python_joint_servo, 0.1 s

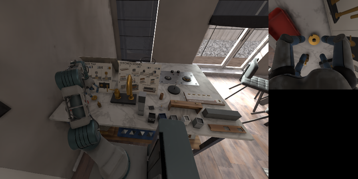R joints 27 36 35 78 0 68 94, 416 -483 956, 0 0 -100, -92 -39 0, 76, tips 0 -48 158, 48 0 158, 0 48 157, -48 0 157. Torso joints 588. Base. Head -83 43. Camera -50 80 1565, 9 -72 -68, -99 -12 0
arm.servo_j([0.470, 0.629, 0.609, 1.354, -0.004, 1.183, 1.649])
arm.gripper.move(0.076)
arm.move_thumb(0.000, -0.048, 0.158)
arm.move_index(0.048, 0.000, 0.158)
arm.move_middle(0.000, 0.048, 0.157)
arm.move_ring(-0.048, 0.000, 0.157)
torso.move(0.588)
base.move(0.000, 0.000, 0.000)
head.move(-1.448, 0.752)

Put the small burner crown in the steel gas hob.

arm.servo_j([0.469, 0.634, 0.631, 1.364, -0.005, 1.141, 1.646])
head.move(-1.446, 0.752)
